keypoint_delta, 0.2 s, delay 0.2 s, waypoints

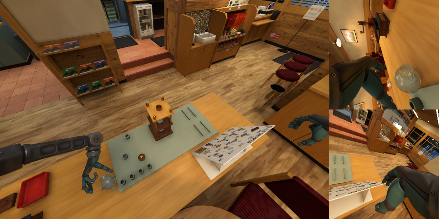R 529 402 192, 0 100 0, 32 0 95, 62, tips 15 8 125, 23 85 126, 6 85 126, -10 41 66. L -338 694 67, 61 59 -52, 65 0 76, 96, tips 15 11 123, 24 -105 124, 6 -105 125, -10 -40 66. Head 13 52. Camera 813, 0 78 62, 100 0 0

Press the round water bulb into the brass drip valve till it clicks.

R500500501498500495501500503t500500500i500500500m500500500r500500499 L501528501500500499500500499t500500500i500500500m500500500r500500500 E499500
